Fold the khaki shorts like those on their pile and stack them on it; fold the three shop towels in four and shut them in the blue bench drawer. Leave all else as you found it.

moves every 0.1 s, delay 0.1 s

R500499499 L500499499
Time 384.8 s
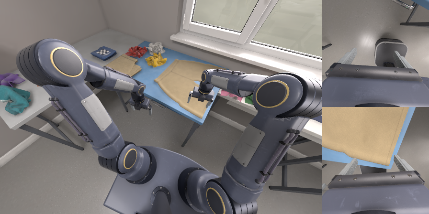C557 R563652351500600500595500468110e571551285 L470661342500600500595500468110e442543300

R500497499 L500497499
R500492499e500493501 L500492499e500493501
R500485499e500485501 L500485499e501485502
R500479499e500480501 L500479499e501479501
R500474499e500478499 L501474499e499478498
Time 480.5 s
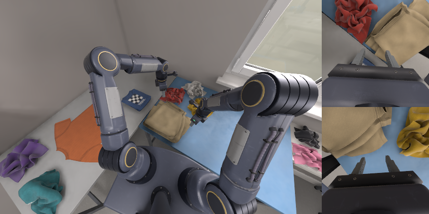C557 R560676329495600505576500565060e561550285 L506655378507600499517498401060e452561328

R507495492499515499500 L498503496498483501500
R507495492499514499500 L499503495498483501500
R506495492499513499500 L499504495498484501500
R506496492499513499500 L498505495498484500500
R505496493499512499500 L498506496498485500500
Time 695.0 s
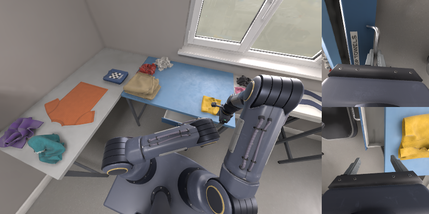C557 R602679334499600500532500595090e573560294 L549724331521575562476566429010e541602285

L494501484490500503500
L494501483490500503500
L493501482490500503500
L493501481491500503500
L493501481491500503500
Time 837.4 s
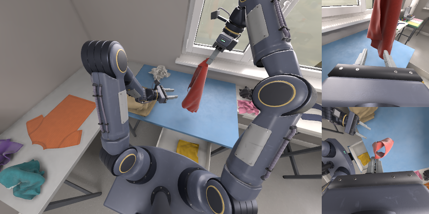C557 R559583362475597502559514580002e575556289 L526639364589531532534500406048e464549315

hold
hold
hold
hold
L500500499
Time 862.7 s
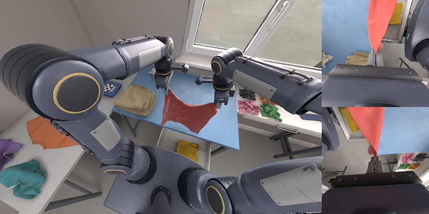C557 R571613320529595491531500595002e581540254 L510613340513599496469500405002e464534277

hold
hold
R501500489 L500500489
R504500479500500501500 L500501479
R505501475 L500501475
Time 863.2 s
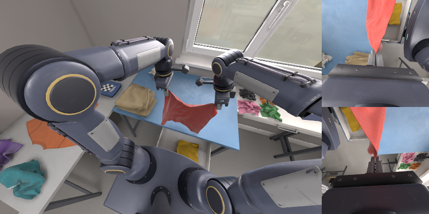C557 R572613316528595491531500595002e582539250 L510613336513599496469500405002e460534275

R504502476500500501500 L500502478
R504504479500500501500 L500504481
R504504481 L500504482
R503505483500500501500 L500505483e491501495
R501505486 L500505486
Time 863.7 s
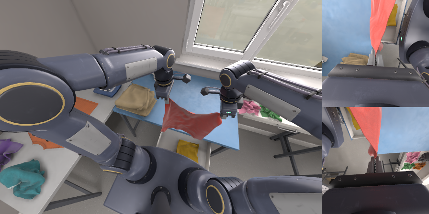C557 R574615305527596491531500595002e583538239 L510615326513599496468500405002e452534273

R501506489 L499506489
R500506491 L499506492
R499508493 L499508494
R499509495 L498510495
R499511496 L498512497
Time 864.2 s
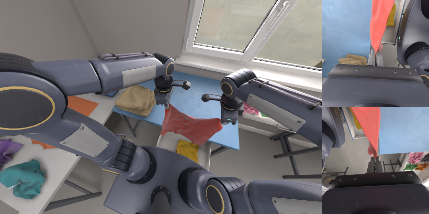C557 R575620301526596491531500595002e584538237 L510620323513599496469500405002e451534273

R498514497 L498514497
R499517497 L499516497
R499518498 L499517497
R499519498 L499519498
R499518498 L499519498
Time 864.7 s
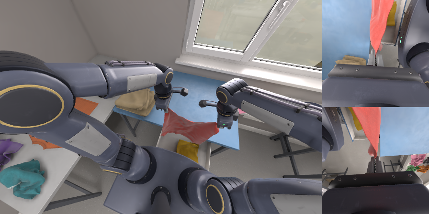C557 R574629300527596491531500595002e584538240 L509629322513599496469500405002e455534273

R499511498 L500511499
R500503499501500501500 L500503499
hold
hold
L499499499
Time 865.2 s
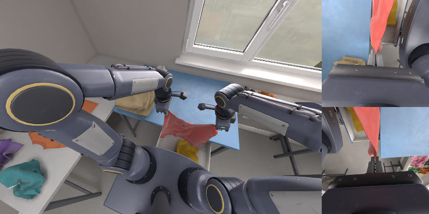C557 R574632300526596491531500595002e584538241 L509632322513599496468500405002e457534274

hold
hold
hold
R499500499
hold
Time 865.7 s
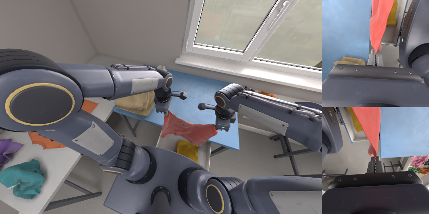C557 R574632300526596491532500595002e584538241 L509632322513599496469500405002e457534274

hold
hold
hold
hold
hold
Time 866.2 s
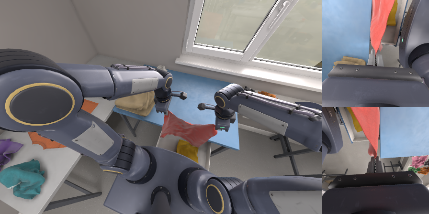C557 R574632300526596491531500595002e584538241 L509632322513599496469500405002e457534274

hold
hold
hold
hold
hold
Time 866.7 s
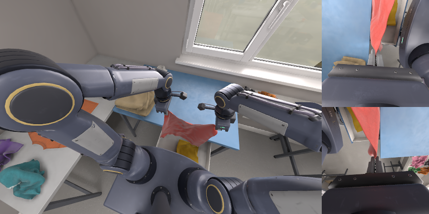C557 R574632300526596491531500595002e584538241 L509632322513599496469500405002e457534274

hold
R503502507501499499500 L502503508501500499500
R506506515502499499500 L504507516502499499500
R508508519503499499500 L505508520503499499500e524501505
R507508520503499499500 L505508520503500499500
R506508518503499499500 L505508519503500499500
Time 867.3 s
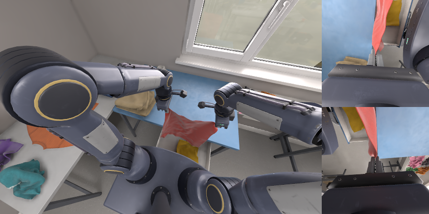C557 R577635307527596494530497595002e584539247 L511635328514599499469503405002e466534276

R506508518503499499500 L505508519503500499500
R507508518503499499500 L505508518503499499500
R507508519503499499500 L506508518503499499500
R506509519504499499500 L506508519504500499500
R506509519504499499500 L506508520504500498500
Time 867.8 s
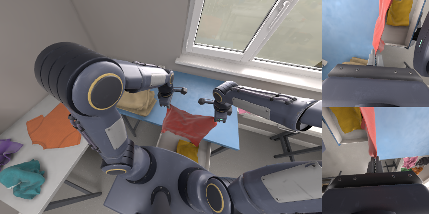C557 R581640317528596499529492595002e584541256 L514640339515599504470508405002e474536282

R506508519503499499500 L505508519503500498500
R506508519503499499500 L506508518503499499500
R505509519504499499500 L506509519504499499500
R506509519504499498500 L506509519504500499500
R506509519503499498500 L506509519504500499500e514507512
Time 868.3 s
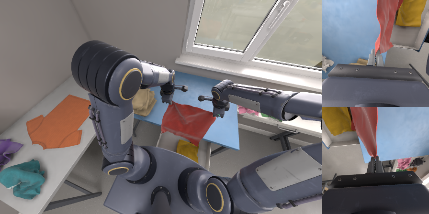C557 R584645328530595506527486595002e584544264 L517645350517598510471515405002e480539289

R506510519503499499500 L506510519504499499500e515508513
R506510519503499499500 L506510519503499498500e512508514
R506510519504499499500 L505510519503500498500
R505510519504499499500 L505510519503500499500
R505511517503499499500 L506510518503499499500
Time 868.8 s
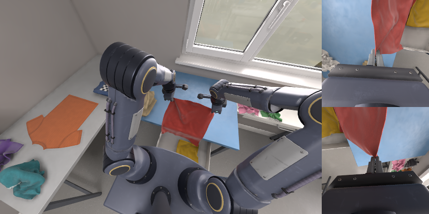C557 R588651338532594511525480595002e585548272 L521650360519597515472520406002e487543296

R506512517503499499500 L506512517503499499500
R506513518503499499500 L505513518504500499500
R505513518503499499500 L505513518503500499500
R505513518503499499500 L506513518503500499500
R506512518503499499500 L506513517503499499500
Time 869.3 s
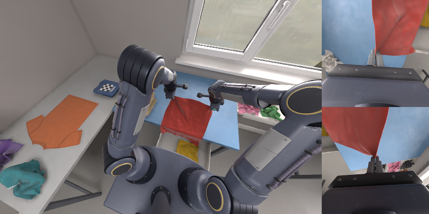C557 R591658348533593516523475594002e584553281 L524657370521596520473525407002e491549305

R506512518503499499500 L505512518503499499500
R505511517503499499500 L505510518503500499500
R505510518503499499500 L505510518503500499500
R505508518503499499500 L506509518503500499500
R506508518503499499500 L506508518503499499500
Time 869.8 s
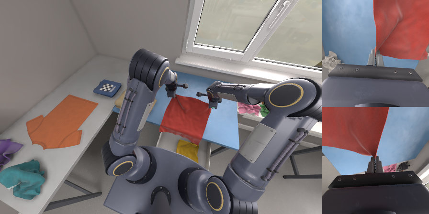C557 R594664358534591521521471593002e584559288 L528664380522594525474530408002e494556312

R506508518 L506507518503499499500e508513511
R506507518502500499500 L505507517503500499500e507513511
R505506518503500499500 L505507518502500499500e506514512
R505505517503499499500 L505505518502500499500
R506504518503499499500 L506504519503500499500
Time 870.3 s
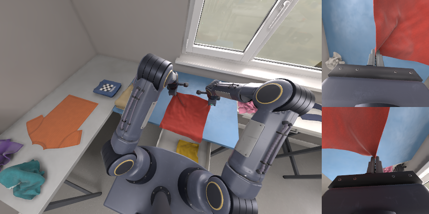C557 R597669369536590525520466592002e584566295 L531668390523593529475534409002e498562318

R507503520 L506503519
R506502520502499500500 L507501520502499499500
R506500520503499499500 L507500520503499499500
R506499520503499499500 L506500520503500499500
R506500521503499499500 L506500521503500499500
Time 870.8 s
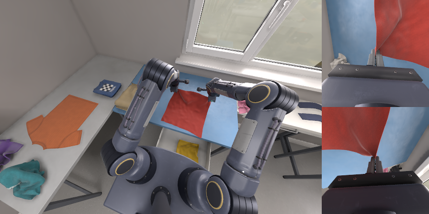C557 R601670378536589529519463591002e585571298 L534670400524592533476538411002e499568322

R507500522 L506500522503500499500
R506500521502499499500 L507499520
R504499512 L504499512502499499500
L500499504501499499500
R500498499501500500500
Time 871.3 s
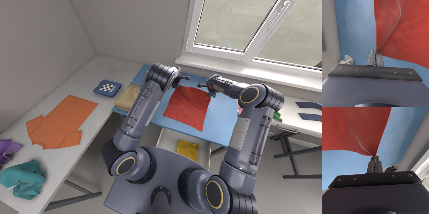C557 R604671389537587532517460590002e585578302 L538670410525590536477542412002e500575326

hold
L500499499
hold
hold
L500499500
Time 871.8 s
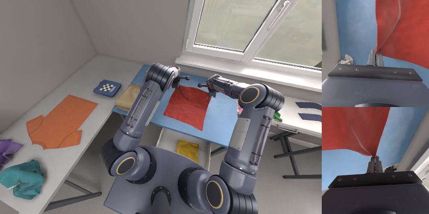C557 R604670389537587532517460590002e585578303 L538670411525590536478542412002e500575327

hold
hold
hold
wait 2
R499499497 L499498498
R495496490501501500500 L496496493501501500500
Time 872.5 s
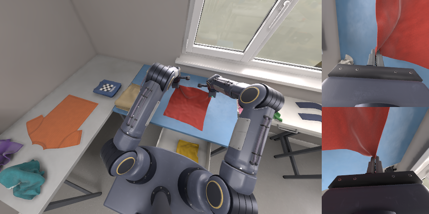C557 R604670388537587532517460590002e585578302 L538670411525590536478542412002e500575327

R490494483502501501500 L493494487502501500500
R488492480503501501500 L491493484502501499500
R488494479 L491494485502501499500e494487493
R489496479502501500500 L491496485502502499500
R489497480502501500500 L491497485
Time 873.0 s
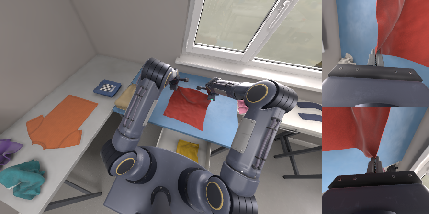C557 R599668379536586535519456588002e582568297 L534667404527588539476545414002e496567323

R489497479503501500500 L491497484502501500500
R489497480503501500500 L492498485503501499500
R489498480502501500500 L492498485503501499500
R490499480502501499500 L490499485502501499500
R490500480503501499500 L491500484502501499500
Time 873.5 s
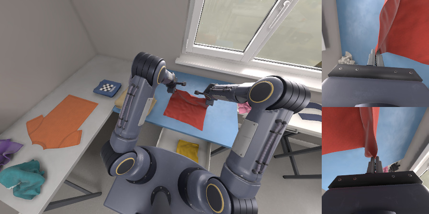C557 R593667369537584538520452585002e577560292 L529667396529586542475549417002e490560320

R489501479503500499500 L491501483503501499500
R490502479503500499500 L492502483504501499500
R490504479503501499500 L491504483504501499500
R490505480503501498500e485496499 L491505484503501498500
R489507480504500498500 L491507484503500498500
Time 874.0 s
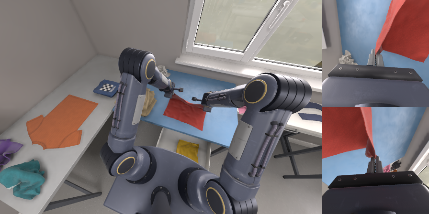C557 R588669358540581543520447582002e568555290 L525669388532583546475555420002e481557321

R490507480504500498500 L491507483504500498500
R491507481503500498500 L492507483504501498500
R492508482503500499500 L493507485504501499500
R492508483504500499500 L493508486503501499500
R493508484504501499500 L494508487503500498500e484508511
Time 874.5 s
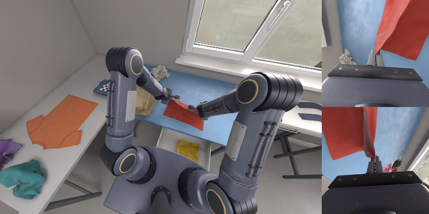C557 R583673349542577548518441579002e565556291 L521673380534578552476560424002e472558325

R492509484503500499500 L494508487503500498500e484509512
R492509485503500499500 L494509487503501499500
R493510486504500498500 L494510488503501499500
R494511486504500498500 L495511488504500498500
R494511486503500499500 L495511489504500498500
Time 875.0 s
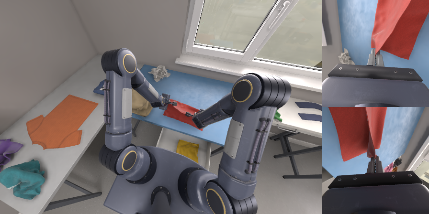C557 R579679341544572553516435575002e565560295 L518678374537574556477566428002e465563331

R494511487503500499500 L495511489503500498500
R495511488503500499500 L495511490503500499500
R496511489502500499500 L496511491503500499500
R497511489502500499500 L497511490502500499500
R497511490503499498500 L497510491502500499500
